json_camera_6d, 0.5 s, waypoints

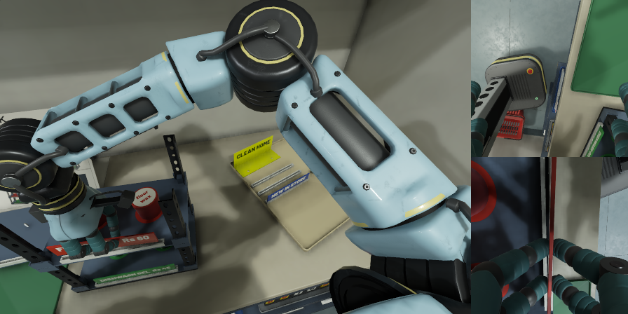R -248 157 411, 0 72 69, 19 68 -71, 0, tips 19 -6 131, 19 8 131, -19 7 131, -19 -7 130. L -490 313 222, 8 69 72, -38 -64 66, 112, tips 19 67 131, 19 -66 131, -19 -66 131, -19 66 131. Base. Head -32 44. Camera 1486, 0 -72 -70
{"right": {"position": [-0.248, 0.157, 0.411], "rotation": [0.983, -0.128, 0.134, 0.186, 0.681, -0.709], "gripper": 0.000, "thumb": [0.019, -0.006, 0.131], "index": [0.019, 0.008, 0.131], "middle": [-0.019, 0.007, 0.131], "ring": [-0.019, -0.007, 0.130]}, "left": {"position": [-0.490, 0.313, 0.222], "rotation": [-0.922, 0.322, -0.214, -0.379, -0.644, 0.664], "gripper": 0.112, "thumb": [0.019, 0.067, 0.131], "index": [0.019, -0.066, 0.131], "middle": [-0.019, -0.066, 0.131], "ring": [-0.019, 0.066, 0.131]}, "base": [0.000, 0.000, 0.000], "head": [-0.557, 0.770]}

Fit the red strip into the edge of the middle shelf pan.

{"right": {"position": [-0.249, 0.160, 0.420], "rotation": [0.976, -0.121, 0.180, 0.213, 0.689, -0.693], "gripper": 0.000, "thumb": [0.019, 0.005, 0.125], "index": [0.019, -0.009, 0.122], "middle": [-0.019, -0.010, 0.123], "ring": [-0.019, 0.008, 0.122]}, "left": {"position": [-0.490, 0.313, 0.222], "rotation": [-0.923, 0.319, -0.213, -0.377, -0.643, 0.667], "gripper": 0.112, "thumb": [0.019, 0.067, 0.131], "index": [0.019, -0.066, 0.131], "middle": [-0.019, -0.067, 0.131], "ring": [-0.019, 0.066, 0.131]}, "base": [0.000, 0.000, 0.000], "head": [-0.557, 0.770]}
